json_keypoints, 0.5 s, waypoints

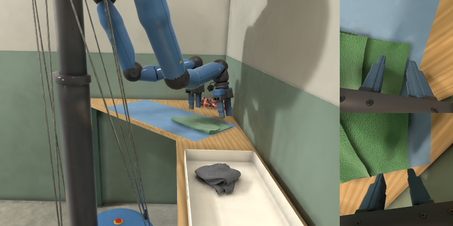R 548 -93 865, 5 -24 -97, 98 21 0, 40. L 510 107 863, 1 -3 -100, 98 21 1, 39. Base. Camera -309 -1081 1241, 47 84 -28, 87 -49 2
{"right": {"points": [542.6, -64.6, 981.7, 519.0, -99.5, 865.4, 577.6, -86.9, 865.1]}, "left": {"points": [508.4, 111.2, 982.7, 538.9, 113.8, 862.9, 480.9, 101.1, 862.6]}, "base": [0.0, 0.0, 0.000]}

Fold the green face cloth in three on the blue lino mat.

{"right": {"points": [563.9, -48.8, 932.0, 545.1, -94.9, 819.2, 600.8, -82.9, 819.4]}, "left": {"points": [532.8, 115.8, 935.4, 561.1, 117.2, 815.4, 506.0, 105.2, 815.5]}, "base": [0.1, 0.0, 0.000]}
